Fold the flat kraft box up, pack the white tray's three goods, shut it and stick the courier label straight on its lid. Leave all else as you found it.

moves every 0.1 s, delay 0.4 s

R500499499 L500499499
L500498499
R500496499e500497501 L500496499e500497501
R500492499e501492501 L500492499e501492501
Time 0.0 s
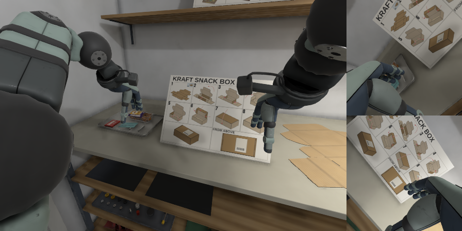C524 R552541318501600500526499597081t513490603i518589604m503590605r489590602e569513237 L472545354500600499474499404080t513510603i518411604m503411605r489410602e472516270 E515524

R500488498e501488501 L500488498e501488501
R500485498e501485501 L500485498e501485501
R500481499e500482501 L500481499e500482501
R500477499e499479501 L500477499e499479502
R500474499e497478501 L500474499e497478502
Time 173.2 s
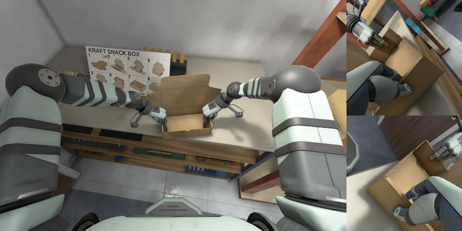C555 R549653350510600502401510489000t513532604i514550604m505538551r491536547e568556308 L488653345501600501401501489000t514457604i514445604m505461552r492464547e433553306 E500555

R500499499i499503501m500500505r500498506
Ri500500501m500500505r500499504
Rm500500502r500500503
R499500500m500500502
Rm500500502
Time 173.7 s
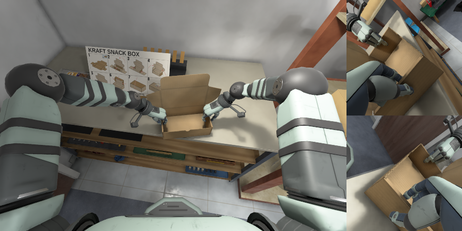C555 R548651350503600501401503490013t513522604i513559605m505536556r491534551e571557307 L488653345501600501401501489000t514457604i514445604m505461552r492464547e433553306 E500555

hold
Rm500500502
R500501500m500501502
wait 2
R499489500499500501500
R500476500499500502500m500500502
R505469502499504505500m500500501
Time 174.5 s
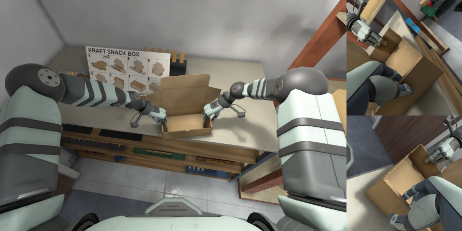C555 R548651350503600501401503489015t513520604i513559606m505536562r491534555e571556307 L488653345501600501401501489000t514457604i514445604m505461552r492464547e433553306 E500555

R511471503497508509500m500500499
R519476506495513513500m500500499
R525482508493517516500
R528486508492518517500
R528487508493519518500
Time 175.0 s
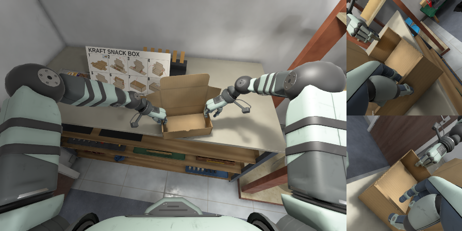C555 R549643350500600500400500492015t513520604i513559606m505537563r491534555e574552305 L488653345501600501401501489000t514457604i514445604m505461552r492464547e433553306 E500555

R527487508493519517500
R526487508493519517500
R526487508493519517500
R525489507493518516500
R516493504496511511500
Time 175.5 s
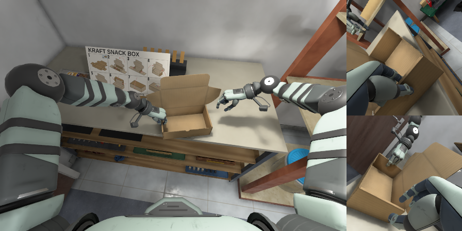C555 R560633354470595493406472522015t513520604i513559606m505537562r491534555e596560298 L488653345501600501401501489000t514458604i514445604m505461552r492464547e433553306 E500555

hold
R498499500500501500500
hold
R498500500500500500500
hold
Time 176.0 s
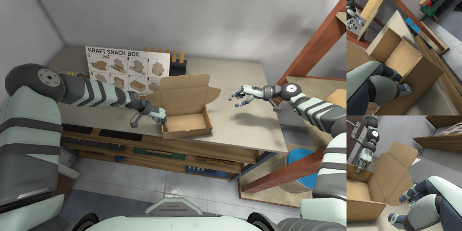C555 R572627358443582496429453552015t513520604i513559606m505537562r491534555e608573289 L487653345501600501401501489000t514458604i514445604m505461552r492464547e432553306 E500555

hold
hold
Rt499494502i499508500m500501504r500500501
Rt499477501i500521499m499510520r500501513
Rt500461494i502541490m497539534r498521536
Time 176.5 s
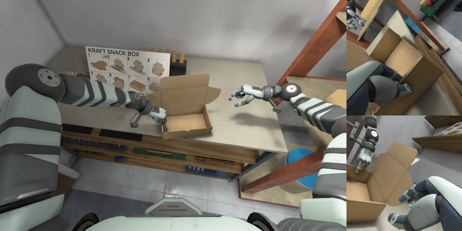C555 R572627358443582496429453552015t513520604i513559606m505537562r491534555e609573288 L488653345501600501401501489000t514458604i514445604m505461552r492464547e432553306 E500555

Rt500457486i502543485m497566526r497552540
Rt499469485i503530486m499565509r496575519
Rt499483488i504515491r500560499
Rt500493493i503505496
Rr502510494
R497497501499501500500t501502502i500497502m500498502r501498502
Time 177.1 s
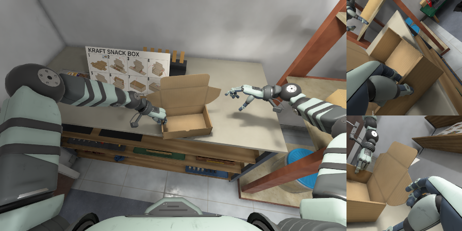C555 R572627358443582496429453552081t513486602i514595599m503568597r490550590e609573289 L488653345501600501401501489000t514457604i514445604m505461552r492464547e433553306 E500555

R490485506494508502500t501506505i500493505m500494505r500493506
R483472511489516504500t500509508i500490508m500491508r500489508
R480466513486520505500t500511508i500489508m500489508r500489508
R481467513485521505500i500489507m500488507r500489507e502463491
R481466514485521505500t500506503i500489507m500488507r500489506
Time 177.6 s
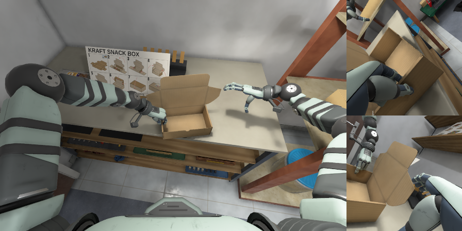C555 R572626358443582496430453553081t512469589i518609590m503610592r490609589e609572289 L488653345501600501401501489000t514458604i514445604m505461552r492464547e433553306 E500555

R481466513486521505500t500505502i500489506m500488504r500488503
R479466514486521505500t500505503i500489504m500488503r500488501
R478469513486520505500t500507503i500488502m500488500r500489500
R473480509489515504500t500507503i500490500m500489500r500489500
R469492504493510503500t500508503i500491500m500490500r500489500
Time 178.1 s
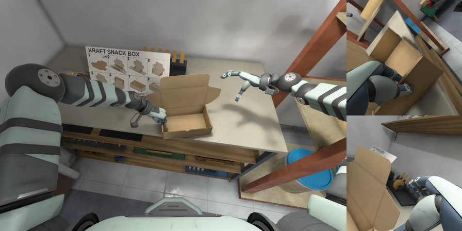C555 R564612364435576498454463580081t513481599i517596600m503596602r490595600e609553285 L488653345501600501401501489000t514457604i514445604m505461552r492464547e433553306 E500555

R469503500497505501500t500508502i500491500m500490500r500489500
R470509498499502500500t500509501i500489500m500489500r500495500
R471512496t500508500i500495500m500495500r500495500
R473511496t500508500i500495500m500495500r500496500
R483506498t500509500i500496500m500497500
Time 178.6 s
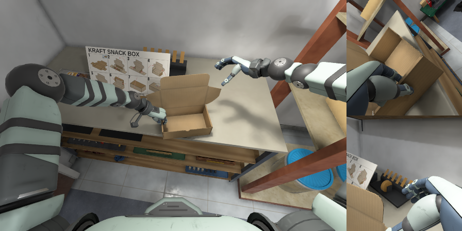C555 R550597370428570504488482598074t512491603i517577605m503577605r490575602e605540283 L488653345501600501401501489000t514457604i514445604m505461552r492464547e433553306 E500555

Rt500511500
R499500500t500501500i500499500m500499500
Rt500504500i500496500m500498500
Rt500501500i500499500m500499500r500499500
Rt500504500i500495500m500495500r500495500
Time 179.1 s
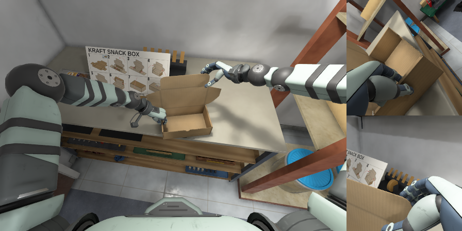C555 R537602369428570505489483598051t513503605i517567605m503567605r490566602e600539287 L488653345501600501401501489000t514457604i514445604m505461552r492464547e433553306 E500555

Rt500505500i500495500m500495500
Rt500505500m500495500r500495500
Rt500505500i500495500m500495500r500495500
Rt500505500i500495500m500495500r500495500
Rt500505500i500495500m500495500r500495500
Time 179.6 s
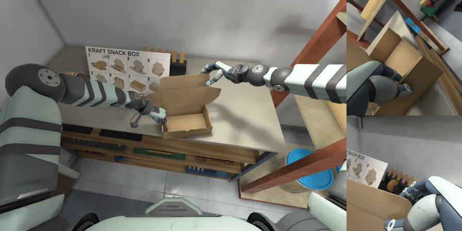C555 R537602369428570505489483598041t513510605i517563605m503564605r490565602e599539288 L488653345501600501401501489000t514457604i514445604m505461552r492464547e433553306 E500555

Rt500506500i500495500m500495500r500495500
Rt500506500i500495500m500495500r500496500
Rt500506500i500495500m500495500r500496500
Rt500506500i500495500m500495500r500495500
Rt500506500i500495500m500495500
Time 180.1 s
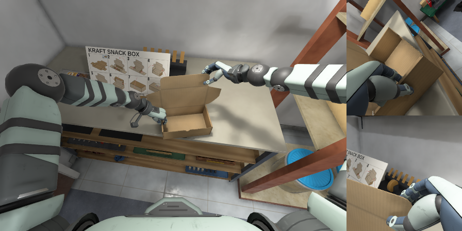C555 R537602369428570505489483598026t513517605i517555605m503556605r490557602e599539288 L488653345501600501401501489000t514457604i514445604m505461552r492464547e433553306 E500555

Rt500506500i500494500m500495500r500495500
Rt500506500i500494500m500495500r500495500
Rt500506500i500495500m500495500r500495500
Rt500506500r500495500
Rt500506500
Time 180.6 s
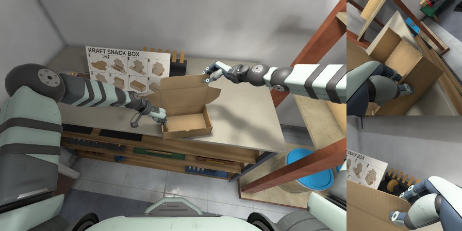C555 R537602369428570505489483598011t513525605i517548606m503548605r490550602e599539288 L488653345501600501401501489000t514457604i514445604m505461552r492464547e433553306 E500555

Rt500508497i500494498m500499499r500495500
Rt501515494i499489496m501496498r500495500
Rt502521489i499485493m501494496
Rt502521490r500497498
Rt502522490i499485493m500494497r501496498
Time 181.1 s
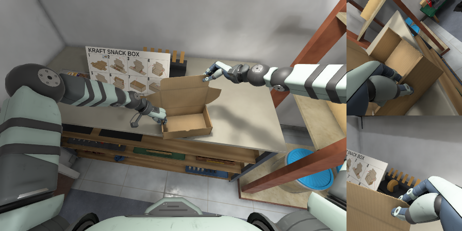C555 R537602369428570505489483598000t513531606i517544606m503543606r490543602e599539288 L488653345501600501401501489000t514457604i514445604m505461552r492464547e433553306 E500555

Ri500486494
Rr501497499
hold
hold
hold
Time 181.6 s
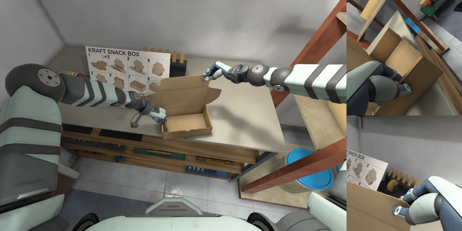C555 R537602369428570505489483598000t513533604i517542605m504541604r489540602e599539288 L488653345501600501401501489000t514457604i514445604m505461552r492464547e433553306 E500555

hold
R500501499511500501500
R499503498522500503500
R500505497527500504500
R500507497527500503500
R499510497527500503500
R498514498528500503500
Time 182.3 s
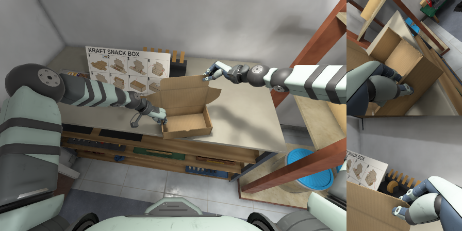C555 R537602369428569509489477597000t513533604i517542605m503541605r490539602e600540287 L488653345501600501401501489000t514457604i514445604m505461552r492464547e433553306 E500555

R498520500527500503500
R498525501525501503500
R498529503520501503500
R498530505514500502500t501520491r501494497
R497529506509500501500e486544504
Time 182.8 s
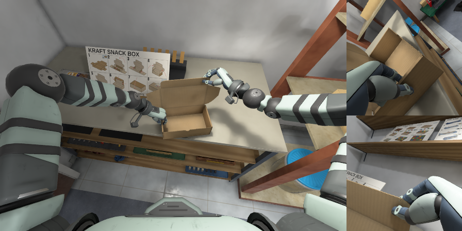C555 R537604369424552539492433574000t514533604i517543606m503541605r490539602e605557291 L488653345501600502401501489000t514457604i514445604m505461552r492464547e433554306 E500555

R497528507506500501500t502522491i499489495r502490495e489543499
R498527506504500501500e488539498
R498526505502500500500e489533497
R499520502t505522491i500490496m501490496r502488494
hold
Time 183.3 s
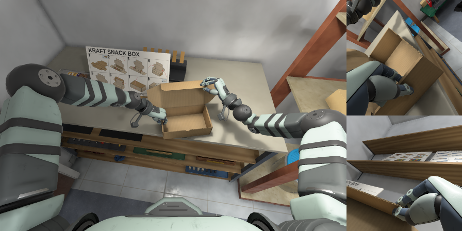C555 R537614371423533555495412547000t511531605i517540605m503543606r489545604e598581297 L488653345501600501401501489000t514457604i514445604m505461552r492464547e433554306 E500555

Rt505522490i498487494m501489495r501490496
hold
hold
R499502493493499499500t503512496i498495497m500494497r501495498 Lt502482492i502514495m500501500
R500495489491498498500t501500500i502499500m500499500r501500500e520477494 Lt500501500i500501500m500500501
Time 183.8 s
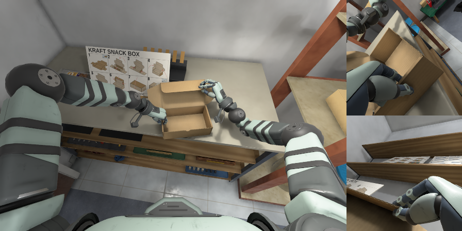C555 R537620375423527558496408539000t510532605i521539605m503546607r489549605e594594296 L488653345501600501401501489000t514457604i514445604m505461552r492464547e433553306 E500555

R500490486490498498500t501499500i502500500m500501500 Li500499500
R500487487490499498500t501499500i501500500r500501500 Lm500500501
R500485488490499498500i501500500m500501500 Lt500500499i500499500m500500501
R501484489492499499500t501500500i501501501m500501500r500501499 Lt500500499i500498500m500500502
R509485491493500499500t501496500i501507501m500505500r500504499 L496510496t500504499i500495500r500500501
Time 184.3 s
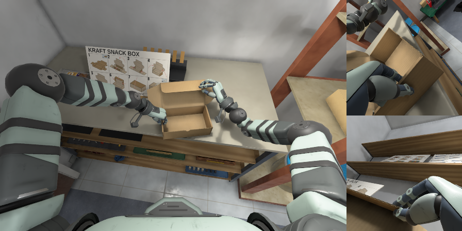C555 R537619373423530556496410543000t509532605i520541605m503547607r489550605e597590295 L488653345501600501401501489000t514459604i514445605m505461552r492464547e433553306 E500555

R519488494494500499500t502492500i499514500m500506499r500505499 L498509496t500513499i500491500m500502507r500501504
R526491495495499499500t502490500i497517499m500508498r500506498 L499508496t499519499m500501508r500501505
R529493496496499499500t501489500i497514500m500509499r500507498 L500506496t499516501i499496501m500501510
R530493497497500500500t501489500i498511500m500510499r500508499 L500505497t499509501m500502512r500501504
R530495498496500500500t500489500i498510501m500511500r500510500 L501504497i499501500m499500513r500501504
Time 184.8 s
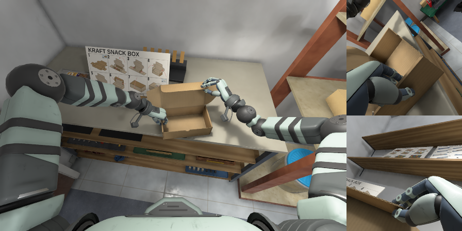C555 R539611366424540551494417556004t511529605i522542605m503549607r490552604e607576290 L488653345501600501401501489000t514462604i513442605m505461551r492464547e433553306 E500555

R528499502491499501500t500488500i499511500m500511500r500511500 L502504497i500502500m499499512
R526504507484498503500t500488500i499511500m500511500r500511500 L502504497i500503500m499497511
R521510513479497505500t500488500i500511500m500511500r500511500 L501504498i500503500m500496509
R515515517476497506500t500488500i500511500m500511500r500511500 L501502498i500503500m500496509
R511517519474497507500t500492500m500508500 L501492498i500503500
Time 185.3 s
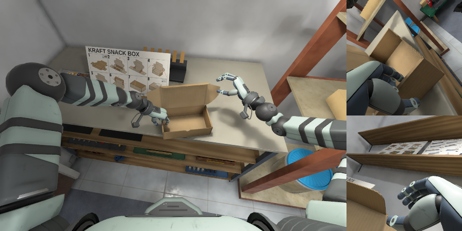C555 R554608364424544547494422562035t512514605i519562606m503562605r490563602e616570281 L489653344501600501401501489017t513480604i512435605m506466559r492466553e434553306 E500555

R510518519473497507500t500497499 L501480498i500503500m500496507
R510517517474496507500t501501500 L506472498500494501500i500503500m500499500
R510516516474496507500 L512473496500487501500m500501494
R510517517474497507500t500501500 L519481494499480501500i500502500m500502493
R509517516476498506500 L524490494499475502500i500501500
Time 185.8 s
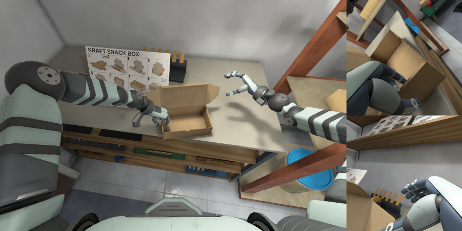C555 R565614370417550525496451587070t512497605i518579606m503579606r489579603e615568281 L490651343500600500401500489016t513480604i513439605m505463568r492466555e434551305 E500555

R506512509485499504500 L526496495499473502500
L526496495499473502500m500501499
L526495493499473502500m500500499e527496501
L525497494500473502500
L522505498500475501500
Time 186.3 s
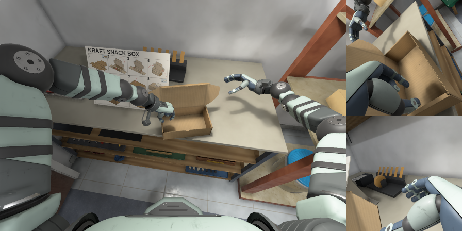C555 R570622378411545498493491599070t513498605i518580606m503580606r489581602e604581291 L496640342498600498406498467014t513480604i513442605m505463564r492466555e437541302 E500555

L517514505500479501500
L509524511499488501500
L502530513
L498533511
L497533507501500499500
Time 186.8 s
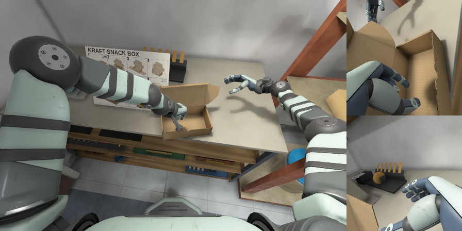C555 R571624380410542493493500600070t513498605i518580606m503580606r489581602e602583293 L511640340496600495436494424014t513479604i513442605m505463563r492466555e452539302 E500555

L498530503
L499525501
L499520499
L499514499
L498510497
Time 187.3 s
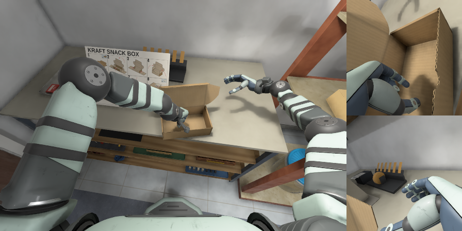C555 R571624380410542493493500600070t513498605i518580606m503580606r489581602e602583292 L514655345496600494444492417014t513479604i513442605m505463562r492466555e459552306 E500555

Li500496501
hold
Li499494502
hold
Li499492502
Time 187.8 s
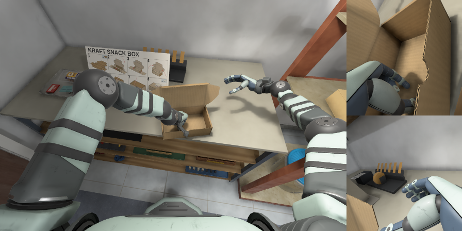C555 R571624380410542494493499600070t513498605i518580606m503580606r489581602e602583293 L514663347497600496445495417012t513479604i513446604m505463562r492466555e461558308 E500555

Li499491502
R498498499 L497509496i499491502
Li499490502
hold
Li499489502
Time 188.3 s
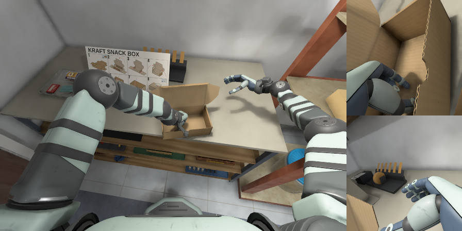C555 R571624380410542494493499600070t513498605i518580606m503580606r489581602e602583293 L514663347498600496445495417012t513479604i513446604m505463562r492466555e461558308 E500555

Li499488502
R495508505 Li499487503
R487523514e471531512
R478530517e458537516 Li499486502
R471522516499500500500e461524514
R469508510e481506508 Li499485501
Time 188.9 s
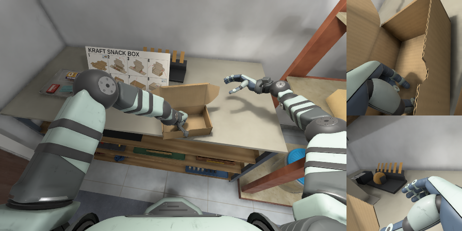C555 R571624381410542494493499600070t513498605i518580606m503580606r489581602e602583293 L514663347497600496445495417012t513479604i513445604m505463562r492466555e461559308 E500555

R475498496 Li499484502
R486495481 Li499483502
R496495472 Li498483502
R496495471
R490496473 Li498483501
